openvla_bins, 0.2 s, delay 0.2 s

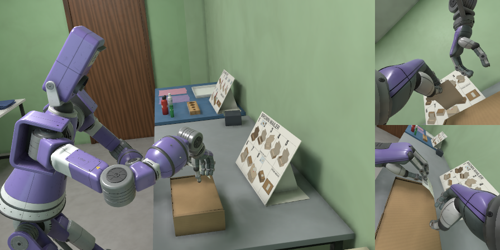R 55 193 1274, 9 94 33, 42 -34 84, 39, tips 15 20 124, 21 73 126, 4 74 125, -12 74 122. L 4 153 1378, 92 33 23, -38 89 25, 0, tips 15 -42 124, 20 -53 125, 5 -54 125, -12 -48 121. Base. Camera 779, -9 -94 -33

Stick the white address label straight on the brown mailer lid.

128 128 128 128 128 128 103 128 128 128 128 128 128 128 128 128 128 128 128 128 128 128 128 128 128 0 128 128 128 128 128 128 128 128 128 128 128 128 125 113 128
